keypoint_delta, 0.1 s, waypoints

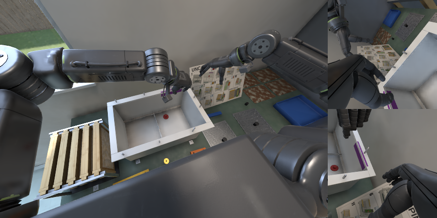R 218 350 393, 0 100 0, -81 0 58, 81, tips 13 -10 103, 18 89 104, 3 90 105, -11 90 102, -24 88 86. L 69 350 313, -4 96 27, -94 5 -32, 15, tips 12 -20 104, 13 -59 105, 5 -36 62, -9 -34 55, -18 -33 50. Base. Head -19 57. Camera 647, 0 84 54, 100 0 0

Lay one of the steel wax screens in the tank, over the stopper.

R502500501500500499501501500 L503500500499501500499501500t499500500i500500500m500500500r500500499l501500499 B413403498 E504500
